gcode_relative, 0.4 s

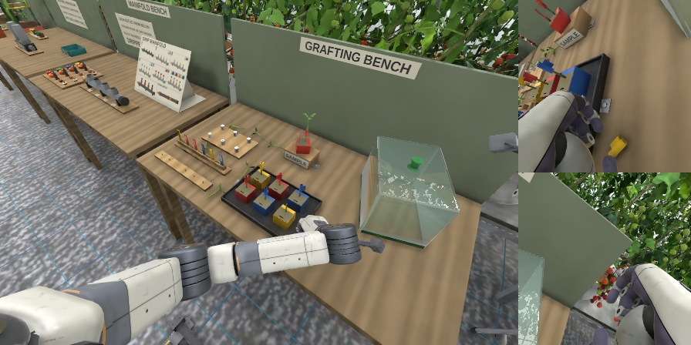R 549 -376 343, 35 -19 -92, 81 -43 40, 20, tips 16 23 106, 17 71 107, 6 44 74, -10 40 66, -21 39 59. L 509 -35 21, -3 17 -98, -97 -24 -1, 19, tips 17 -23 107, 17 -70 108, 6 -44 74, -10 -40 66, -21 -39 59. Base. Head 15 45. Camera 129 20 665, 68 18 -71, 26 -97 0

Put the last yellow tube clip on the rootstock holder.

T1 G91 G1 X0.0 Y0.0 Z0.0 A0.0 B0.0 C0.0 S19.6
T2 G91 G1 X-0.1 Y-0.1 Z-19.3 A0.0 B0.1 C0.3 S14.6
T2 M100 (thumb) -0.3 -3.6 -1.0
T2 M100 (index) 0.7 4.5 -2.0
T2 M100 (middle) 0.0 0.0 -3.1
T2 M100 (ring) 0.1 0.0 -2.3
T2 M100 (little) -0.2 -0.5 -1.3
